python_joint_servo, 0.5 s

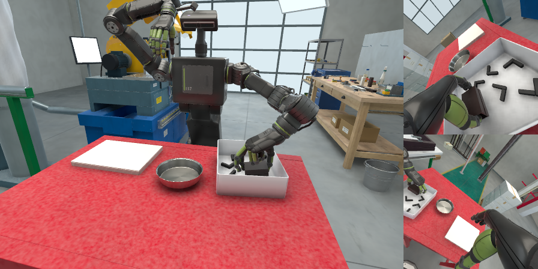R joints 142 29 -86 108 -74 96 -100, 357 -57 390, 0 0 -100, 100 0 0, 96, tips 15 -12 123, 21 106 124, 4 106 125, -13 107 122, -28 104 102. L joints 72 37 -50 45 95 -91 -78, 589 314 55, 1 0 -100, -16 99 0, 65, tips 15 -11 124, 24 -84 125, 6 -98 125, -10 -43 56, -22 -41 51. Torso joints 457. Camera 1216 278 399, -91 -20 -36, -22 97 1
right.servo_j([2.476, 0.507, -1.503, 1.880, -1.295, 1.684, -1.745])
right.gripper.move(0.096)
right.move_thumb(0.015, -0.012, 0.123)
right.move_index(0.021, 0.106, 0.124)
right.move_middle(0.004, 0.106, 0.125)
right.move_ring(-0.013, 0.107, 0.122)
right.move_little(-0.028, 0.104, 0.102)
left.servo_j([1.252, 0.652, -0.867, 0.782, 1.666, -1.593, -1.357])
left.gripper.move(0.065)
left.move_thumb(0.015, -0.011, 0.124)
left.move_index(0.024, -0.084, 0.125)
left.move_middle(0.006, -0.098, 0.125)
left.move_ring(-0.010, -0.043, 0.056)
left.move_little(-0.022, -0.041, 0.051)
torso.move(0.457)

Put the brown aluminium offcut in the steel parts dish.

left.servo_j([1.285, 0.655, -0.859, 0.786, 1.664, -1.628, -1.337])
left.gripper.move(0.049)
left.move_thumb(0.016, -0.020, 0.124)
left.move_index(0.023, -0.074, 0.125)
left.move_ring(-0.010, -0.043, 0.055)
